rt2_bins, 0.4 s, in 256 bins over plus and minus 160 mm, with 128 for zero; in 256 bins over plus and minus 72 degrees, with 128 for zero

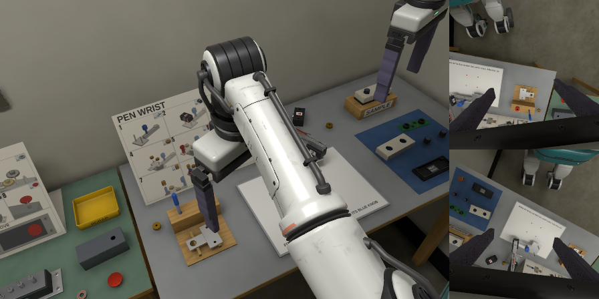R 418 -133 443, 0 0 -100, 0 100 0, 128. L 461 292 408, 0 0 -100, 0 100 0, 128. Base. Camera 201 525 888, 55 -44 -71, -68 -73 -8

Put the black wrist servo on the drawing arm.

0 128 128 128 128 128 128 0 128 128 128 128 128 128 0 211 128 129
